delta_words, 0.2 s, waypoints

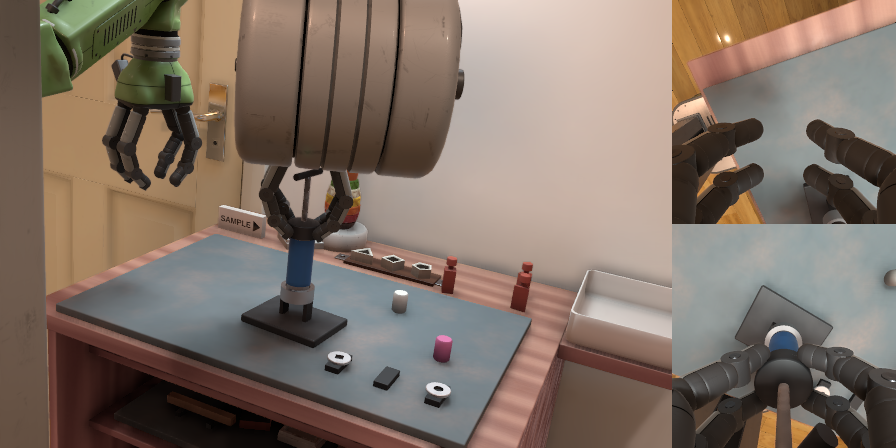R -11 283 855, 0 100 1, 100 0 2, 18, tips 20 -17 145, 18 17 145, -18 19 145, -18 -20 145. L -215 256 927, 0 100 0, 71 0 71, 30, tips 19 23 146, 18 -23 147, -18 -23 146, -18 23 147. Base. Camera 429, 3 31 95, 99 -10 0

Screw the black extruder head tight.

R down 2 near 2 tipnear 1 ccw 2 open 2t500498500i500501500m500501500r500499500 L right 0 tipaway 0 open 1t500501500i500500500m500500500r500499499 B500500500
